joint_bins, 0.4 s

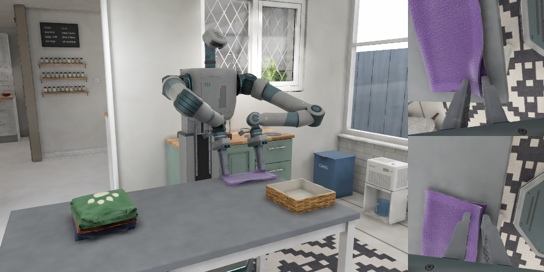R joints 85 15 -126 142 -136 85 48, 372 -82 31, 31 -1 -95, -95 3 -31, 20. L joints 64 34 -103 143 38 -97 18, 390 126 31, 31 -1 -95, -95 3 -31, 20. Torso joints 714. Base. Camera 1744 -844 517, -89 42 -19, 43 90 -1

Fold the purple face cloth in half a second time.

132 134 134 125 146 111 116 40 131 130 135 125 155 135 124 39 128 128 128 128
